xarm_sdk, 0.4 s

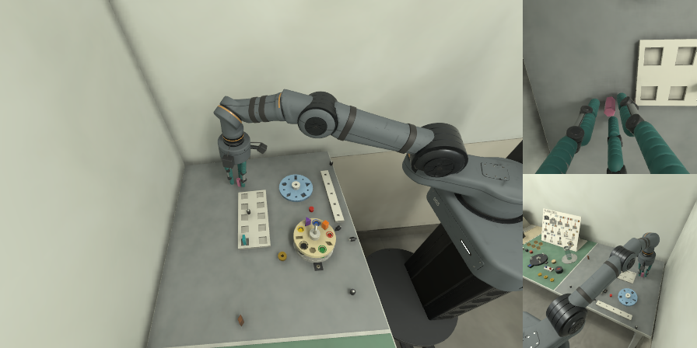R 713 -252 33, 9 -4 -100, -67 74 -9, 33. Base. Camera 597 338 711, 3 -67 -74, -100 5 -9
arm.set_servo_cartesian([712.9, -252.3, 32.8, -174.9, 2.1, -137.6])
arm.set_gripper_position(218)
base.move(0.0, 0.0, 0.0)

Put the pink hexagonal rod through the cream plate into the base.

arm.set_servo_cartesian([713.3, -252.3, 31.2, -174.8, 2.2, -137.7])
arm.set_gripper_position(59)
base.move(0.0, 0.1, 0.0)
